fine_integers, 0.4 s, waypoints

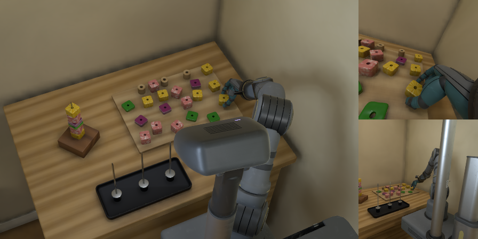R 523 -198 32, 16 41 -90, 93 -37 0, 26, tips 13 12 104, 12 66 106, 5 36 62. Base. Camera -440 434 1368, 56 -27 -79, -41 -91 2
52300,-19762,3246,-23478,-15917,-5439,2645,1260,1230,10436,1248,6635,10555,534,3635,6206,0,0,0

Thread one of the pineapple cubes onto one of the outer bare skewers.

52266,-19766,3088,-23318,-16055,-5432,1951,1260,1730,10436,1248,6135,10555,535,3636,6217,-6,1,0
